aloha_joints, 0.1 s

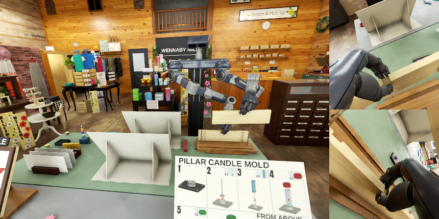R joints -34 76 -105 45 48 -86 84, 481 159 943, 3 -36 -93, 100 -1 4, 12, tips 15 32 125, 24 58 126, 7 59 125, -10 43 56, -22 42 51. L joints 53 69 -63 88 65 -72 32, 589 229 1133, 0 -35 -94, -100 0 0, 12, tips 15 -32 125, 23 -59 125, 6 -58 125, -10 -43 56, -22 -42 50. Torso joints 693. Base. Camera 1533 -114 1446, -94 -13 -30, -13 99 -3
[0.926, 1.197, -1.107, 1.535, 1.140, -1.256, 0.550, 0.12, 0.015, -0.032, 0.125, 0.023, -0.059, 0.125, 0.006, -0.058, 0.125, -0.010, -0.043, 0.056, -0.022, -0.042, 0.050, -0.595, 1.321, -1.827, 0.785, 0.837, -1.498, 1.465, 0.12, 0.015, 0.032, 0.125, 0.024, 0.058, 0.126, 0.007, 0.059, 0.125, -0.010, 0.043, 0.056, -0.022, 0.042, 0.051, 0.693, 0.000, 0.000, 0.000]

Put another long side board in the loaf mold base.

[0.925, 1.199, -1.106, 1.534, 1.142, -1.257, 0.551, 0.00, 0.016, -0.043, 0.122, 0.023, -0.056, 0.124, 0.006, -0.052, 0.122, -0.010, -0.043, 0.056, -0.021, -0.042, 0.051, -0.595, 1.319, -1.828, 0.785, 0.836, -1.497, 1.466, 0.14, 0.015, 0.030, 0.125, 0.024, 0.060, 0.126, 0.007, 0.061, 0.125, -0.011, 0.042, 0.056, -0.021, 0.041, 0.052, 0.693, 0.000, 0.000, 0.000]
